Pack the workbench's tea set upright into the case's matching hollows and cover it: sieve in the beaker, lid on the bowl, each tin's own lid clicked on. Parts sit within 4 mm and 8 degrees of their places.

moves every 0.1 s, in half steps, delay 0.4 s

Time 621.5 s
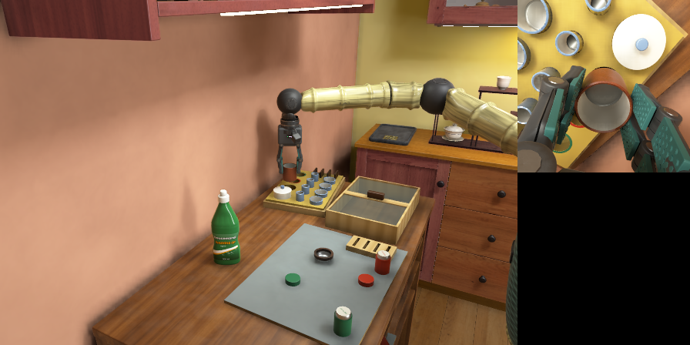C522 R527635597500600499400500506048e647575593

hold
R499506498
R500512500
R500522500
R500526500
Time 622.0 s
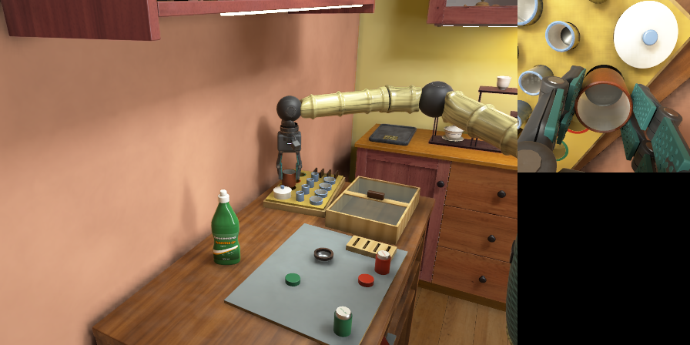C522 R526640598500600500400500506048e646577593

R499526498
R499520498
R502510499
R502502499
hold
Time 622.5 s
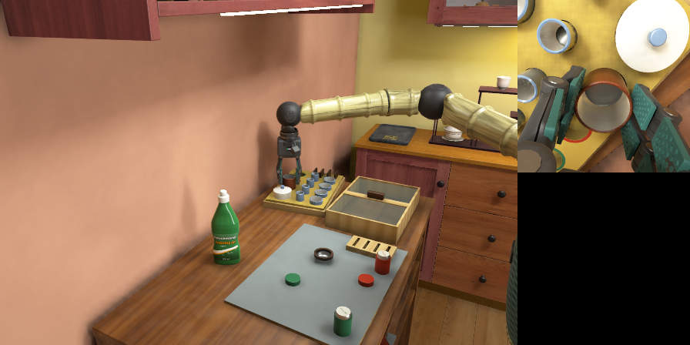C522 R526646598500600500400500506048e646579594

hold
R499500498500500500511
hold
hold
hold
R500488500
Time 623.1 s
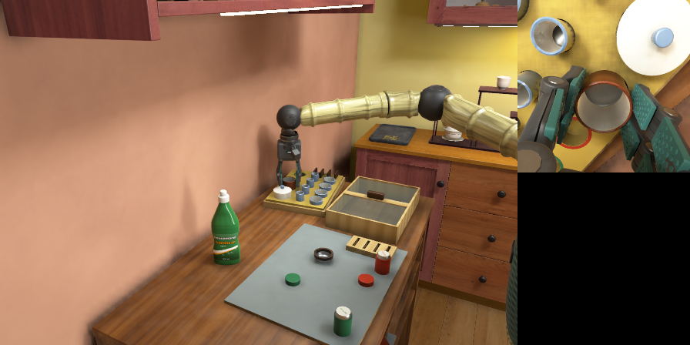C522 R526648598500600500400500506048e646580594

R500470500
R500448497500500500510
R500430497
R501432489
R503450472
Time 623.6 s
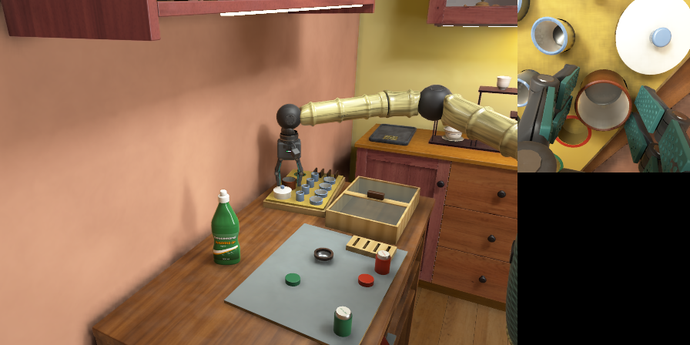C522 R526646598500600500400500506059e646580594

R507472448
R512492419e507494502
R517504399e507496502
R518510391e500496500
R516510388499500498500e495494497
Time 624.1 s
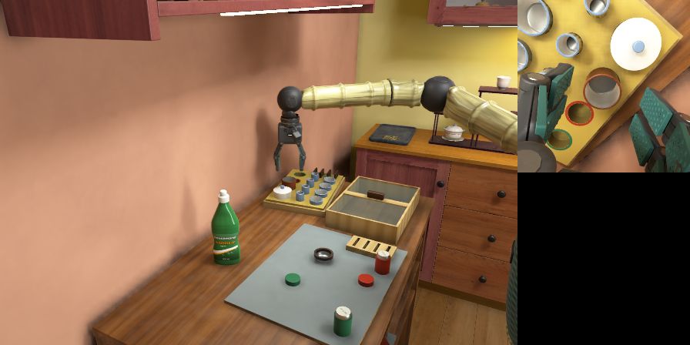C522 R527631594499600500400499506069e647572593

R517510389e491494495
R517512389e488496494
R517510387e481498492
R517510387e476494489
R515512391
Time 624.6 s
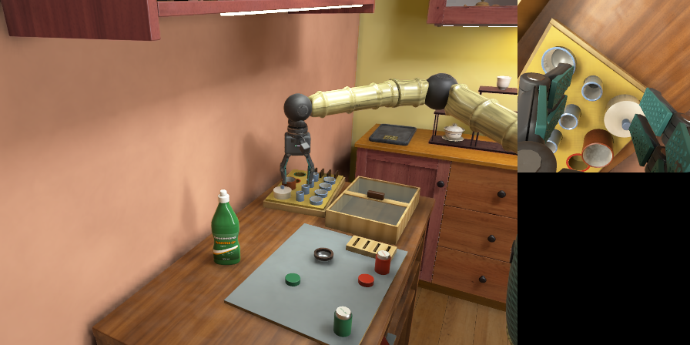C522 R531632566500600500400500506069e648570593

R517512389
R518510391
R517510389
R515510391
R517510392e452496472
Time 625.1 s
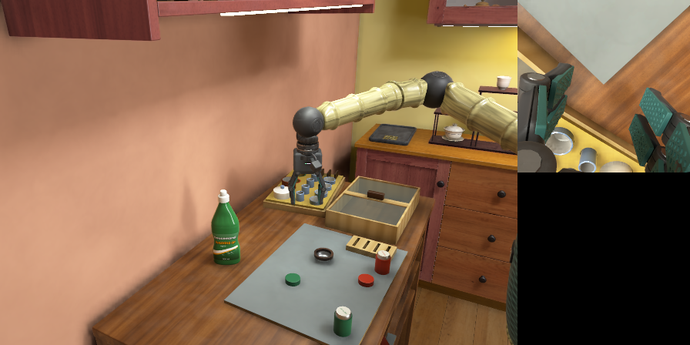C522 R536636535500600500400500506069e643568590

R517510392e451498470
R513518408e454502470
R509528431e461508477
R507536461e474516487
R505538483e486520496
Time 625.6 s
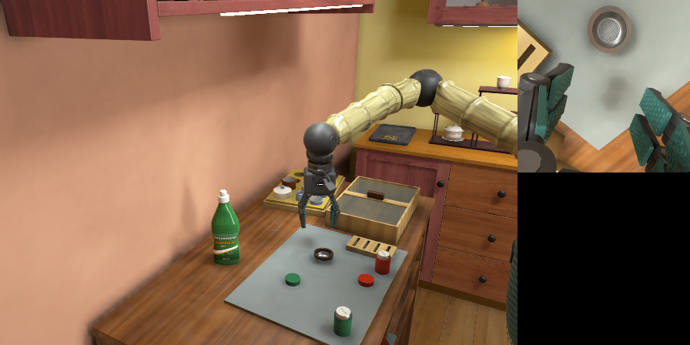C522 R541639505500600500400500506069e632565584

R501530494
R500514500500500500500
R500502500
hold
hold
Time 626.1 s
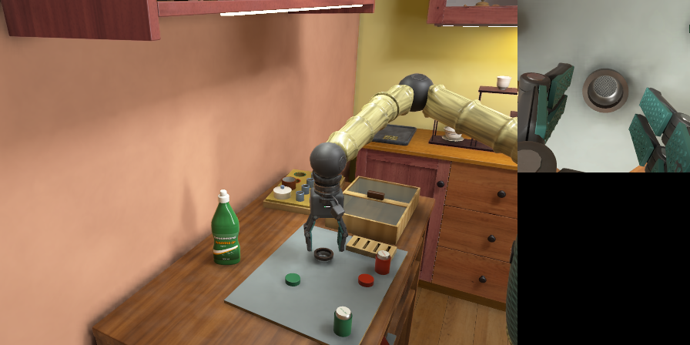C522 R543646492500600500400500506069e623568579

R497506500
R497512500
R497518500
R499520498
hold
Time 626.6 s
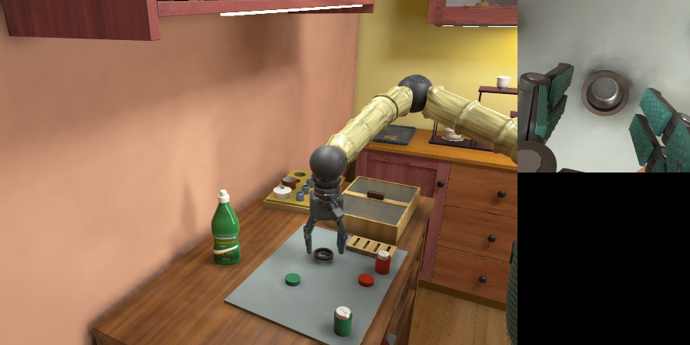C522 R543648492500600500400500506069e623569579

R500504500
R501500502500500500477
hold
hold
hold
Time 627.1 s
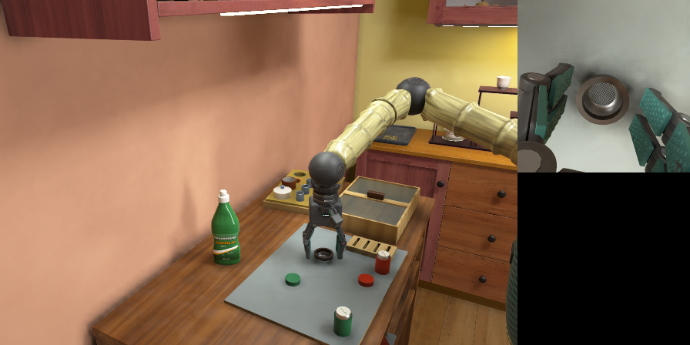C522 R542652492500600500400500506069e621571578

hold
R499500498500500500496
hold
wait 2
R500480500
R501458502
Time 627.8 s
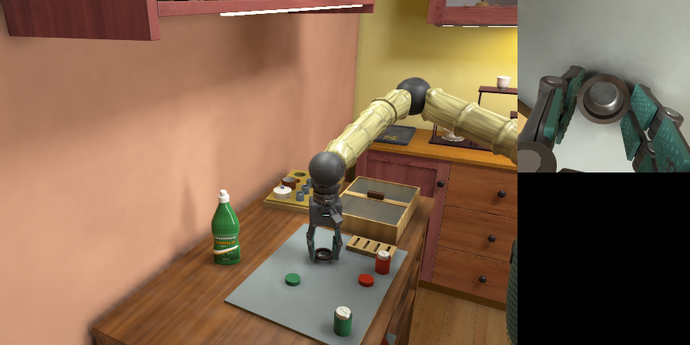C522 R542652492500600500400500506050e622571578

R501442507
R496440518
R490456546
R489476573e538502526
R487486592e546510532
R486488601e542510528
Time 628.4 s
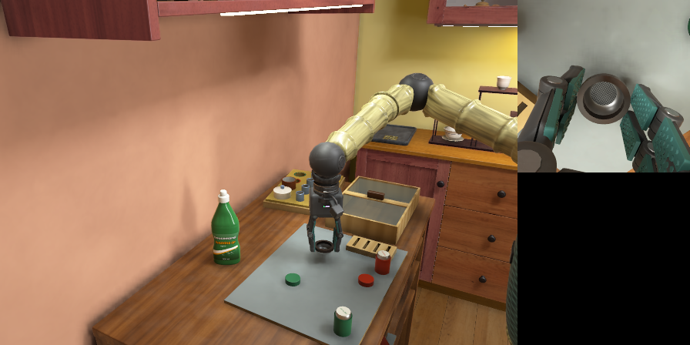C522 R542644493500600500400500506050e624566579

R484488602e544508526
R484488602e543508525
R484488605
R482488603
R484490602
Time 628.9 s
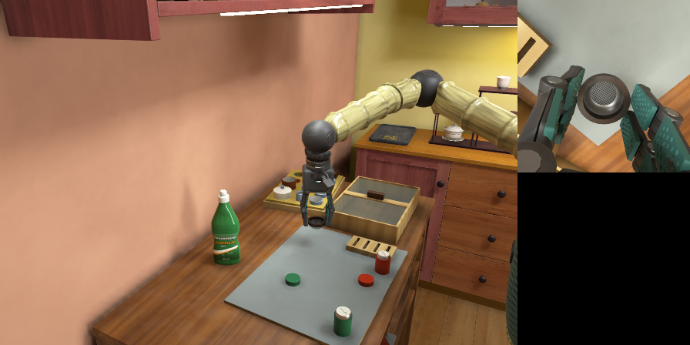C522 R539637513500600499400500506050e634566585

R484490602
R484488605
R484488605
R486488601
R484488602
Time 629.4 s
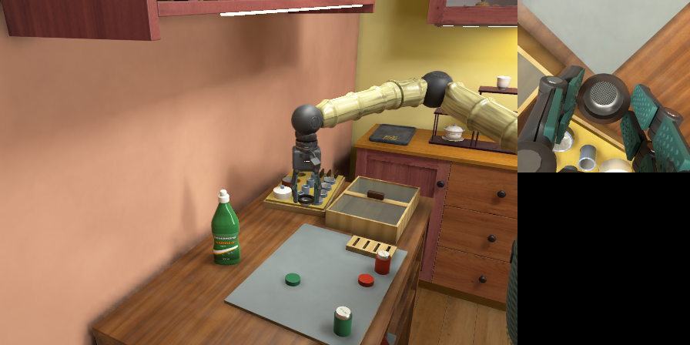C522 R535634542500600499400500505050e644568591

R483488601e502510503
R483490601e500514503
R485492596
R486496585
R487512561
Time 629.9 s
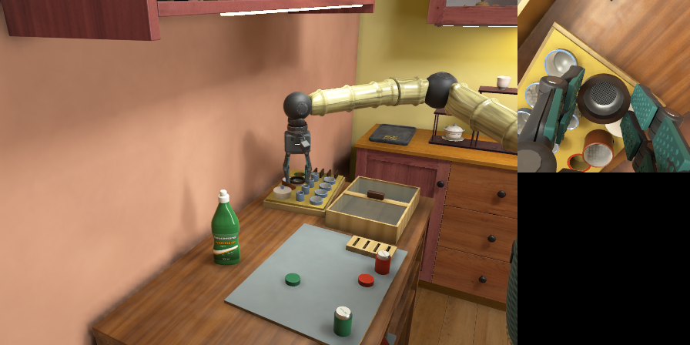C522 R531631571501600499400501506050e648569593

R493530536
R497538515
R498532504
R499518498
hold
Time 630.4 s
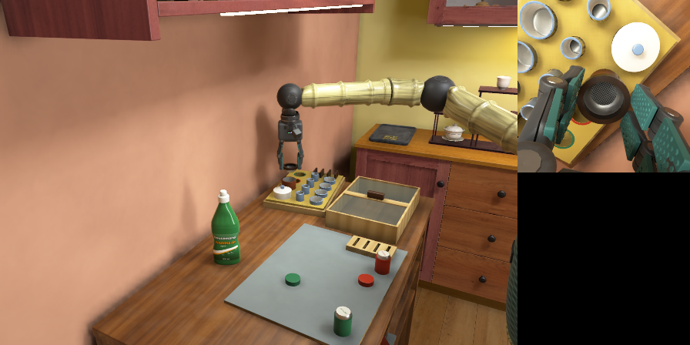C522 R527630596501600499400501506050e646573593

R500498497
hold
hold
hold
R500504500
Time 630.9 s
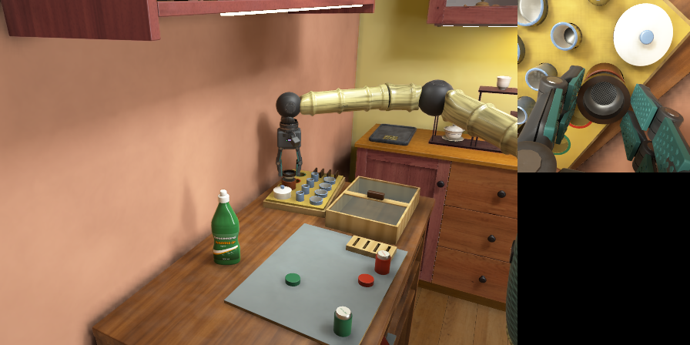C522 R527637598500600500400500506050e646575593

R498512501
R498522501
R499528498
R499520498
R500506500
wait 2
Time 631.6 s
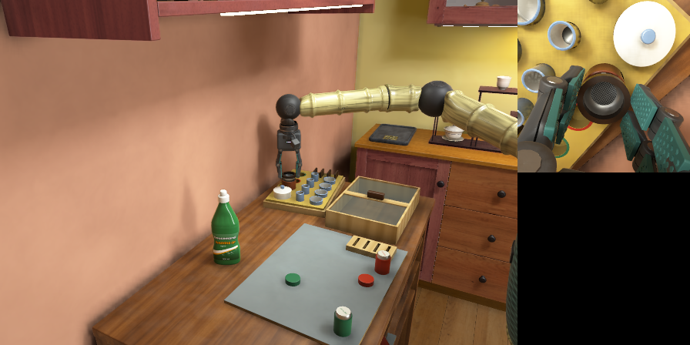C522 R526639598500600500400500506050e646577593

R500500500500500500510
hold
hold
hold
R500488497
R500470497
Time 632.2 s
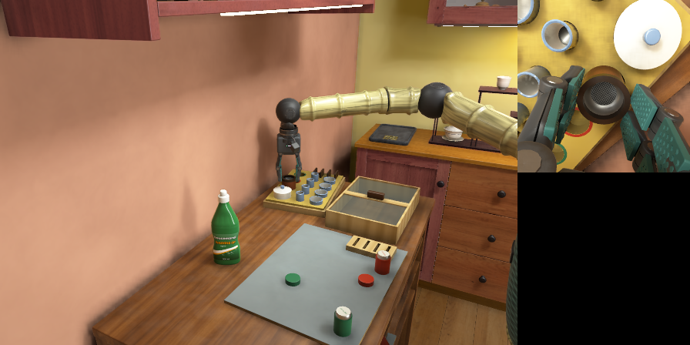C522 R526642598500600500400500506051e646578593

R500450497500500500495
R499438493
R498446478
R498468456
R497490431
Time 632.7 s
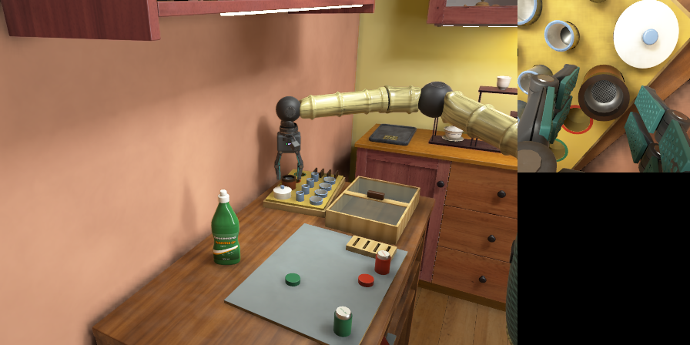C522 R526639598500600500400500506060e646576593

R495502410
R495508397e488500494
R495510394
R495512391
R495510391
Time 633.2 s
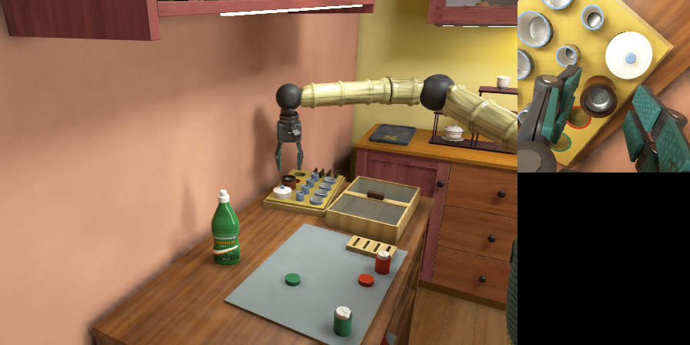C522 R526629589500600500400500506055e646571592

R495510394
R495512394
R495512394
R495510391e460500478
R495510394e459502477
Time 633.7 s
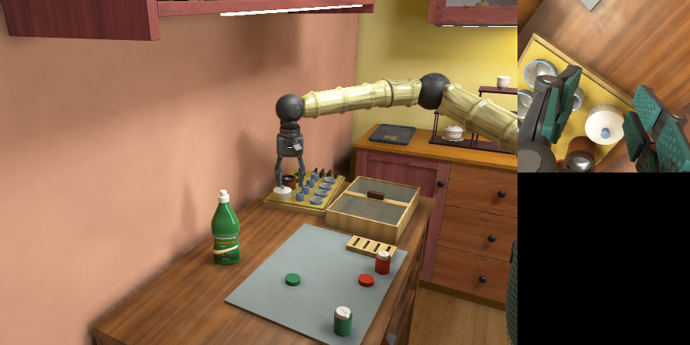C522 R525631560500600500400500506055e640569589

R495512394e455498472
R495510394e452498469
R497510393
R495510394
R495510394
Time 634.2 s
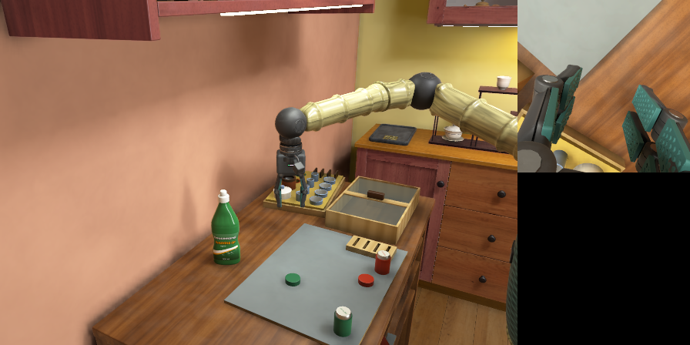C522 R523635530500600500400500506055e630568583

R494510393
R497510393500500500500
R497512393
R496512396
R496518414e455510456
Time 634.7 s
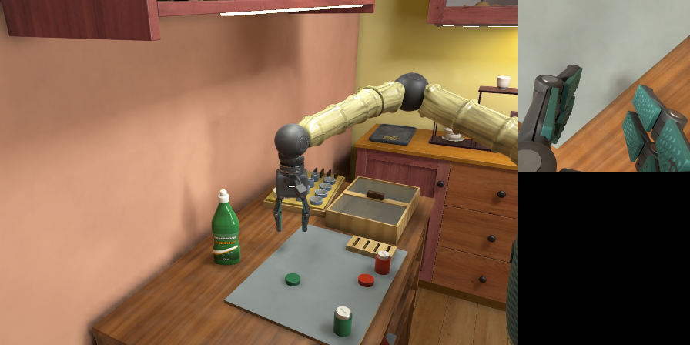C522 R522638501500600500400500506055e616566573

R497530436e464520467
R500538464
R499536486
R499526496
R500512500
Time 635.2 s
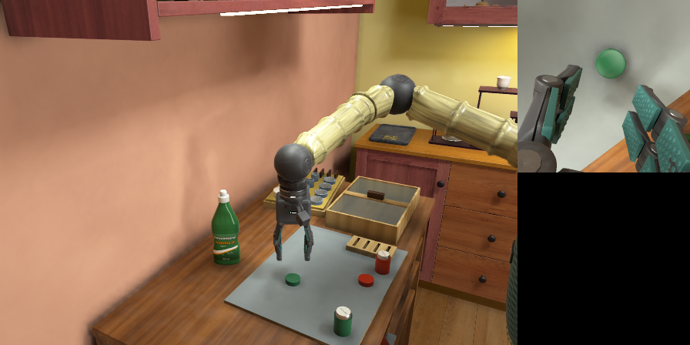C522 R520641473500600501400500506055e601566559

hold
hold
hold
R500506500
R498512501
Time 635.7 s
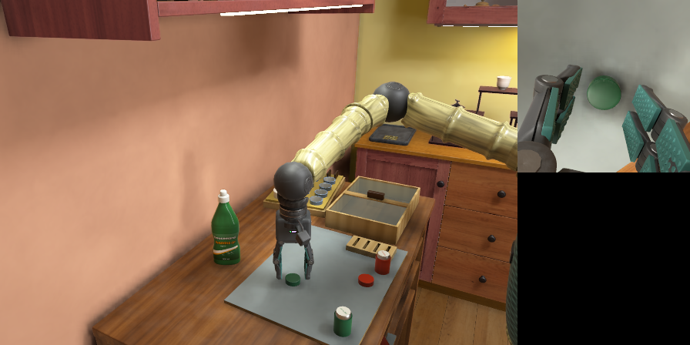C522 R520649468500600500400500506055e598570556

R498518501
R500520500
R500514500
R500504500
hold
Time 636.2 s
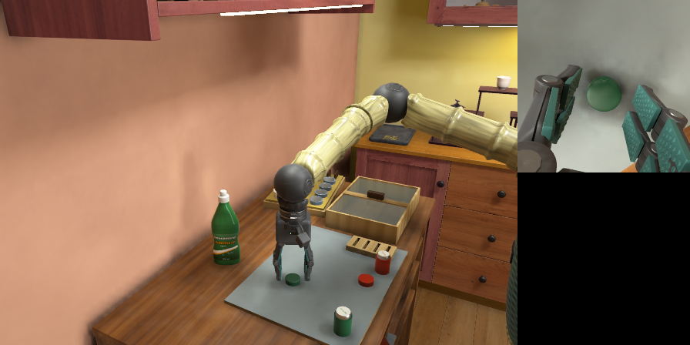C522 R520651468500600500400500506055e598570556

R500498500500500500471
R500500500
hold
hold
hold
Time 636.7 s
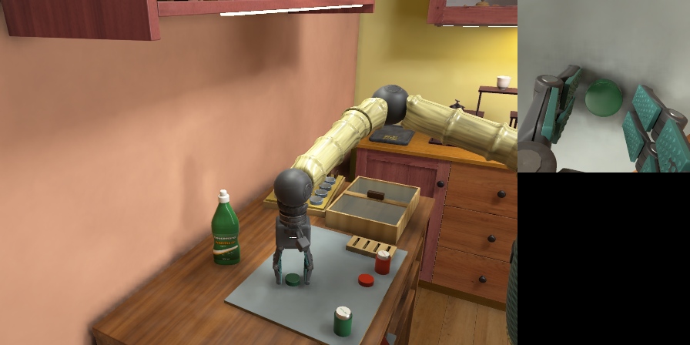C522 R520653468500600500400500506054e597572556

hold
R500480500
R502458499
R505440491
R509438480
R524450456
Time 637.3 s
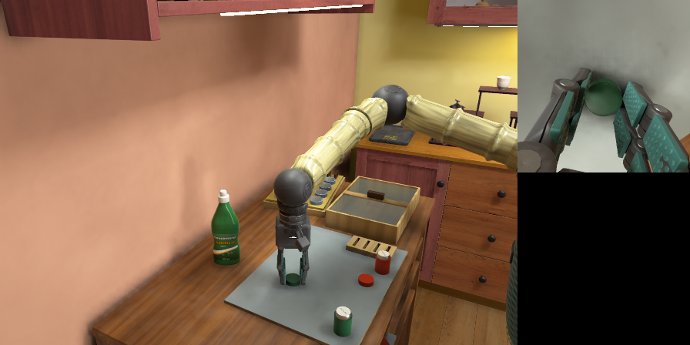C522 R520653468500600500400500506035e597572556

R538466432
R544474417e481480467
R548474409e476482460
R550476409
R550476409
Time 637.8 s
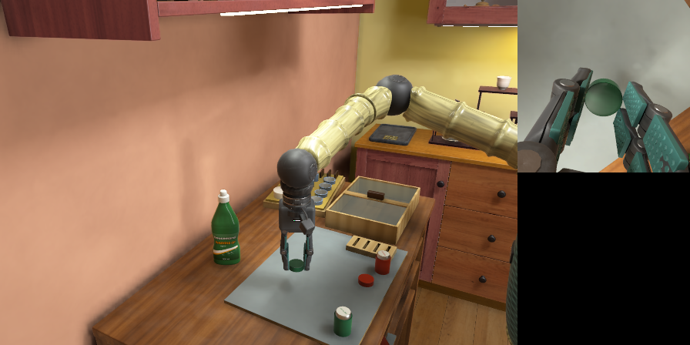C522 R523640463500600500400500506035e598564554

R547480414
R542486424
R531506442
R518526465
R507536487
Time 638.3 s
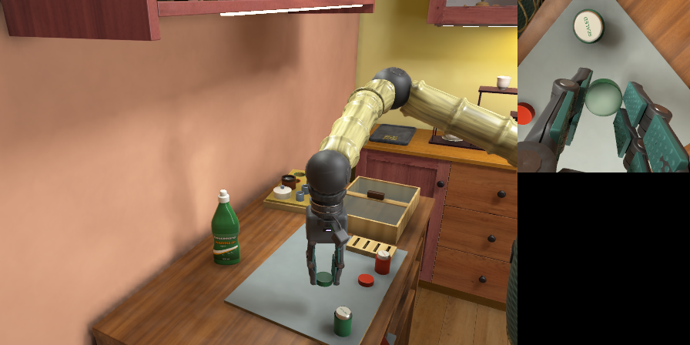C522 R536633439500600500400500506035e592557543

R503534498
R502520499
hold
hold
hold
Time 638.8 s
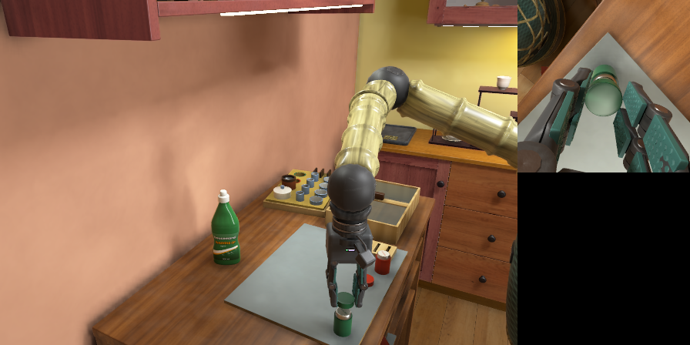C522 R543636426500600500400500506035e588556534

R497504502
R495512504
R497520502
R500522500
R502514499
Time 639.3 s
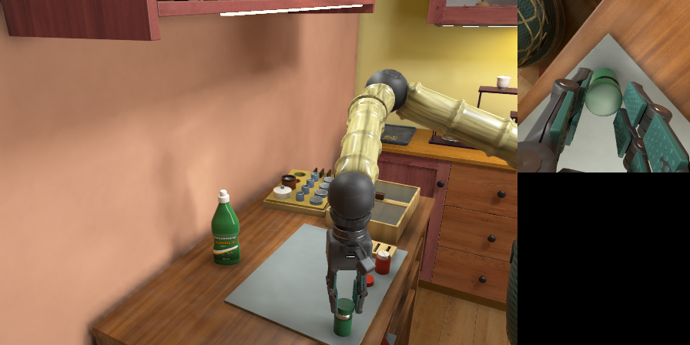C522 R543639425500600500400500506035e587557534

hold
hold
R500512500
R500520500
R500528500
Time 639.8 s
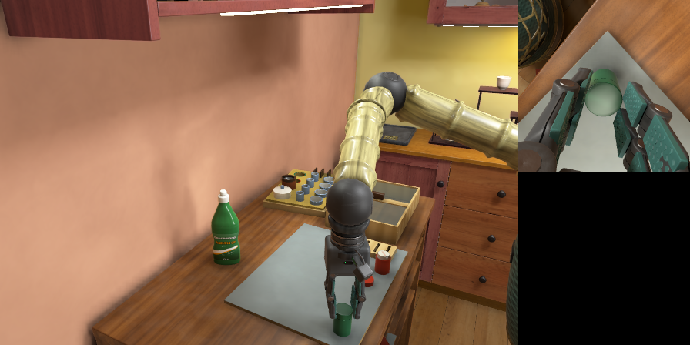C522 R543642426500600500400500506035e586559534

R500534500
R500538500
R500542500
R500544500
hold
hold
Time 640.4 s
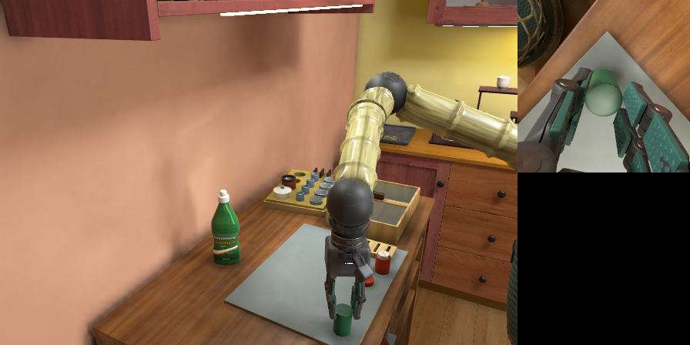C522 R543642426500600500400500506035e586559534

R500534500
R500522500
R500508500
R500494500
R500482500
R500476500
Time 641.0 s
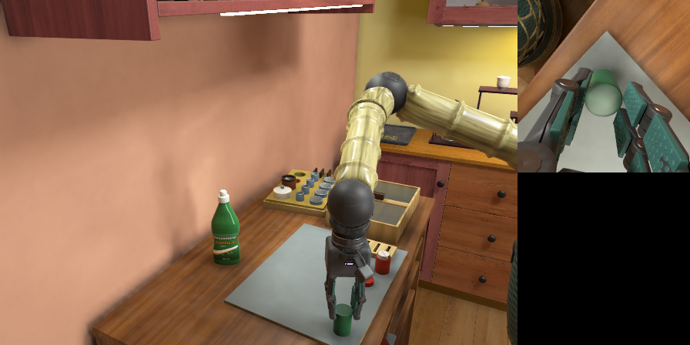C522 R543643426499600500400499506035e586559534

R502484499
hold
R500498500
hold
R500500500
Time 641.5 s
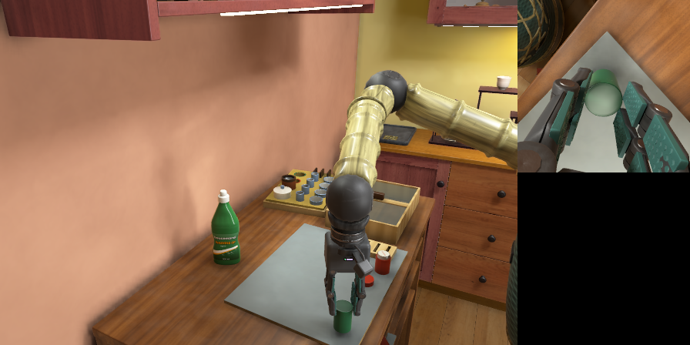C522 R543640426500600500400500506035e587558535

hold
hold
R500478500
R499458506
R500454523
R500464541e525492534
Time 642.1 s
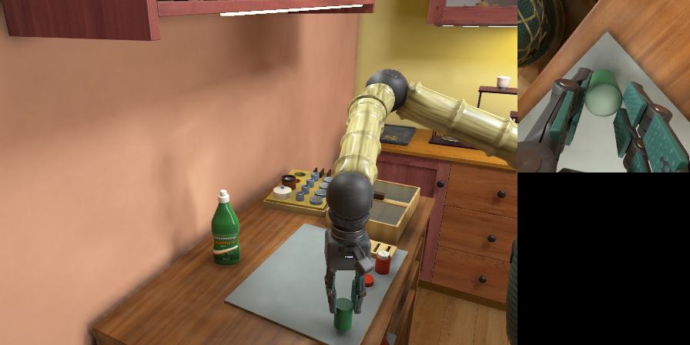C522 R543639426500600500400500506035e587557535

R498478571500502500500e535502557
R499490595
R498494607500502500500
R497496609
R499498608502502499500
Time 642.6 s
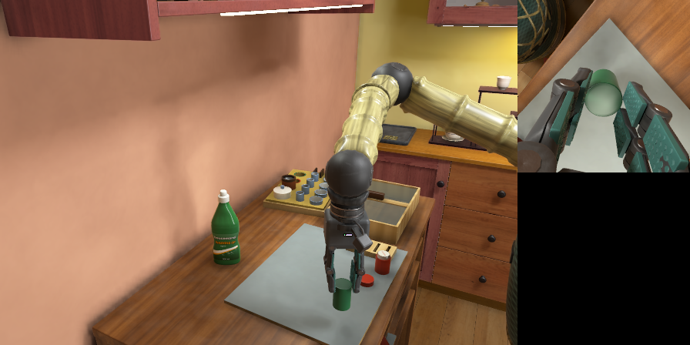C522 R542629433500600500400500506035e591553539

R498496607502504499500
R498496607
R499496608500502500500
R498496607500504500500e559518555
R496494608
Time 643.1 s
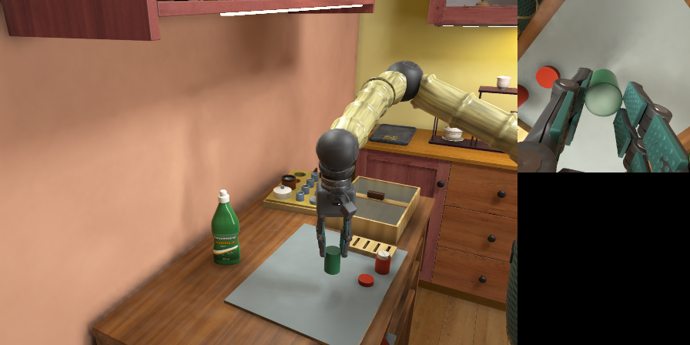C522 R542628462500600500400500508035e606555560

R498496607502502499500
R498494607503504500500
R498494607
R496496608500502500500
R496496608500504500500e552518533
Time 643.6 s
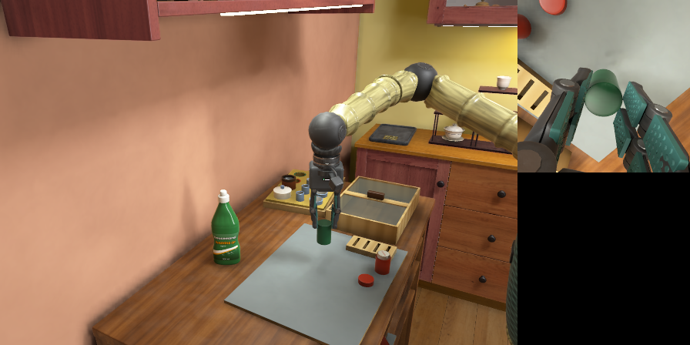C522 R542627489500600499401500510035e624559576

R498496607e549518530
R499494605503504500500e550514527
R498494607
R496496608500504500500
R498496607500504500500
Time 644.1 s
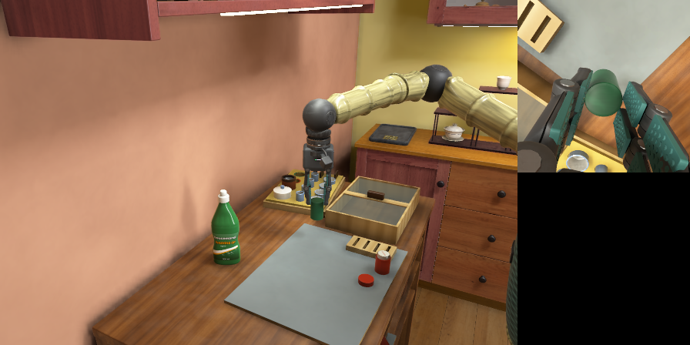C522 R541626523500600499401500514035e640563587

R498496607
R498494607503504500500
R498494607
R496494608501502502500
R496496608501504502500e515514509
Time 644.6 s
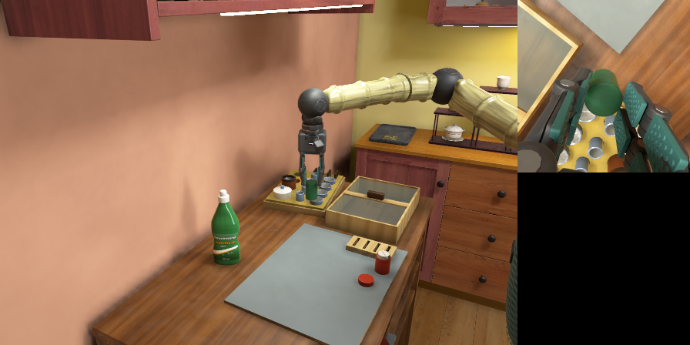C522 R541625553500600499401500517035e652566593

R498496607e511514507
R499496605502502499500e505510503
R496498605
R495504603503502500500
R496510605503504500500
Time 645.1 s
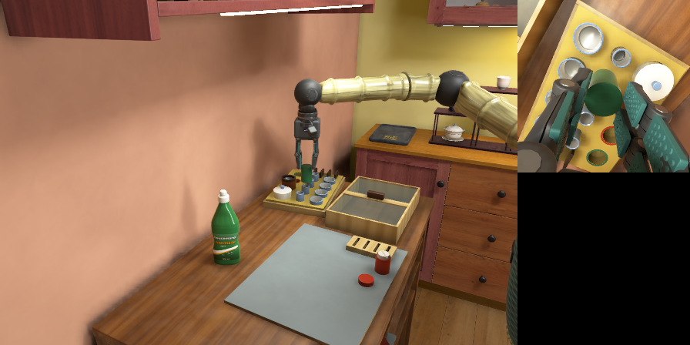C522 R540623583500600499402500520035e659569596

R496514605
R496518595
R496528572501502502500
R497536548
R497538522
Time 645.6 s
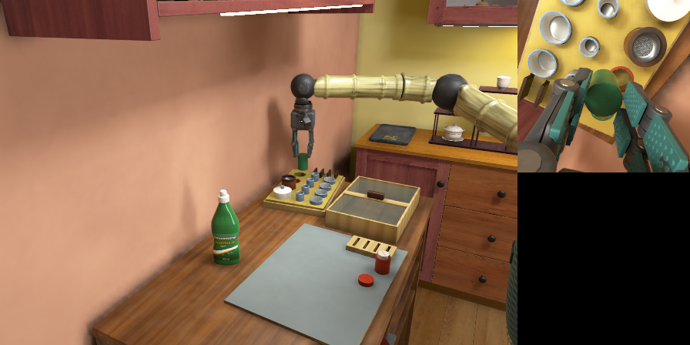C522 R540624613501600499403501522035e658572597

R498534504
R499520498
hold
hold
hold
